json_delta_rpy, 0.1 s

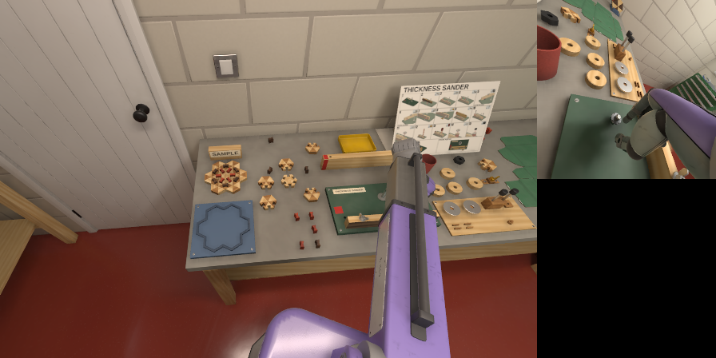R 691 -147 55, -1 0 -100, -15 -99 0, 6, tips 15 30 122, 15 68 123, 7 35 81, -8 30 72, -18 31 64. Base. Camera 27 196 831, 57 20 -80, 33 -94 0

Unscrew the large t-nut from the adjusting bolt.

{"arm": {"position": {"x": 3.2, "y": -4.8, "z": 2.1}, "rotation": {"roll": 0.0, "pitch": 0.1, "yaw": 4.1}, "grip": 0.16, "index": {"index_x": -0.8, "index_y": -1.1, "index_z": -0.4}, "middle": {"middle_x": 0.0, "middle_y": 1.5, "middle_z": 5.6}, "ring": {"ring_x": 0.4, "ring_y": 1.2, "ring_z": 1.5}}}
